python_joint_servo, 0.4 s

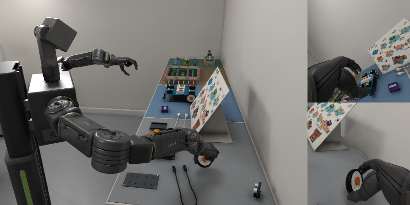R joints 104 75 -117 101 78 -30 41, 564 -347 57, 12 29 -95, 99 -4 12, 57, tips 13 6 105, 20 76 106, 5 75 105, -8 34 48, -18 34 44. L joints 103 92 -82 140 51 -55 57, 469 299 262, 56 -4 -83, -83 6 -56, 44, tips 13 -11 104, 20 -67 105, 5 -68 105, -8 -34 55, -18 -33 50. Torso joints 613. Base. Camera 87 -1062 645, 33 87 -38, 93 -36 -1
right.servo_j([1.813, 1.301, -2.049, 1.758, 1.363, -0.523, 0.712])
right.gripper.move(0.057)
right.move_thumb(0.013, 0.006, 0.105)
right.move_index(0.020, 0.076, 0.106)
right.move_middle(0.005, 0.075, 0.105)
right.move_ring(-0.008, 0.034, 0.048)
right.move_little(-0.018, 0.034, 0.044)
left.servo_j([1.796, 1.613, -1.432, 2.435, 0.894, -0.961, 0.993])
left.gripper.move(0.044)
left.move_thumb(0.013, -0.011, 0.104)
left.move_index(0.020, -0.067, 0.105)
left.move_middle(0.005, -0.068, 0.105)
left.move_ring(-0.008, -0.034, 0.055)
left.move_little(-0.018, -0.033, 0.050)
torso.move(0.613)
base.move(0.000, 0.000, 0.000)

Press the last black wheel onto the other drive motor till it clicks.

right.servo_j([1.774, 1.487, -2.028, 1.919, 1.499, -0.475, 0.846])
right.gripper.move(0.042)
right.move_thumb(0.014, 0.036, 0.100)
right.move_index(0.019, 0.063, 0.105)
right.move_middle(0.005, 0.057, 0.102)
left.servo_j([1.796, 1.612, -1.432, 2.435, 0.894, -0.962, 0.994])
left.move_ring(-0.008, -0.034, 0.054)
